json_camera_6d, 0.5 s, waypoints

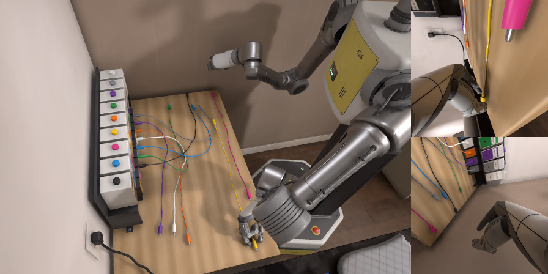R 48 -318 1236, -17 -8 98, -98 14 -16, 11, tips 15 31 134, 16 70 136, 7 47 80, -11 44 71. L 170 362 931, 20 98 -5, 96 -19 20, 12, tips 15 -30 134, 16 -71 135, 7 -47 80, -11 -43 71. Base. Camera 966, 4 -61 -79
{"right": {"position": [0.048, -0.318, 1.236], "rotation": [0.122, 0.988, 0.097, -0.977, 0.137, -0.161], "gripper": 0.011, "thumb": [0.015, 0.031, 0.134], "index": [0.016, 0.070, 0.136], "middle": [0.007, 0.047, 0.080], "ring": [-0.011, 0.044, 0.071]}, "left": {"position": [0.170, 0.362, 0.931], "rotation": [-0.184, 0.089, 0.979, 0.962, -0.187, 0.198], "gripper": 0.012, "thumb": [0.015, -0.030, 0.134], "index": [0.016, -0.071, 0.135], "middle": [0.007, -0.047, 0.080], "ring": [-0.011, -0.043, 0.071]}, "base": [0.000, 0.000, 0.000]}

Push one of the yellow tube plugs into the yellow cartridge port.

{"right": {"position": [0.048, -0.319, 1.236], "rotation": [0.122, 0.988, 0.097, -0.977, 0.136, -0.162], "gripper": 0.011, "thumb": [0.015, 0.031, 0.134], "index": [0.016, 0.071, 0.136], "middle": [0.007, 0.047, 0.080], "ring": [-0.011, 0.044, 0.071]}, "left": {"position": [0.171, 0.366, 0.934], "rotation": [-0.187, 0.087, 0.978, 0.962, -0.187, 0.200], "gripper": 0.007, "thumb": [0.016, -0.035, 0.134], "index": [0.016, -0.067, 0.135], "middle": [0.007, -0.047, 0.079], "ring": [-0.011, -0.043, 0.070]}, "base": [0.000, 0.000, 0.000]}
